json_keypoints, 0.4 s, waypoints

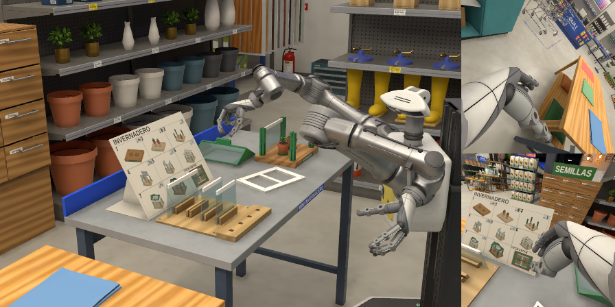R 706 -148 211, 30 37 -88, 90 -41 14, 20, tips 16 33 134, 25 69 135, 7 68 135, -11 44 71. L 283 545 157, 93 3 -36, 19 -88 43, 104, tips 9 10 133, 25 -112 135, 6 -113 135, -11 -113 131. Base. Camera 545 2024 865, 6 -94 -32, -100 -7 -1
{"right": {"points": [670.0, -192.3, 317.1, 688.2, -140.2, 208.7, 723.9, -156.5, 214.1], "thumb": [15.6, 32.6, 134.2], "index": [25.4, 68.7, 135.3], "middle": [6.6, 68.3, 135.4], "ring": [-11.0, 43.5, 70.9]}, "left": {"points": [170.9, 541.9, 199.7, 294.6, 490.5, 183.2, 271.1, 599.9, 130.3], "thumb": [8.8, 9.9, 133.1], "index": [24.9, -112.5, 134.8], "middle": [6.5, -112.5, 135.3], "ring": [-11.4, -113.2, 131.3]}, "base": [0.0, 0.0, 0.000]}

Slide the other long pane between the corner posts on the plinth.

{"right": {"points": [736.8, -54.3, 303.7, 754.6, -2.8, 195.0, 790.4, -19.8, 200.1], "thumb": [15.6, 32.7, 134.1], "index": [25.8, 69.0, 136.0], "middle": [6.5, 68.3, 135.4], "ring": [-11.0, 43.5, 70.1]}, "left": {"points": [170.8, 542.4, 199.5, 294.5, 490.9, 183.1, 271.2, 600.3, 130.2]}, "base": [-0.1, 0.1, 0.000]}
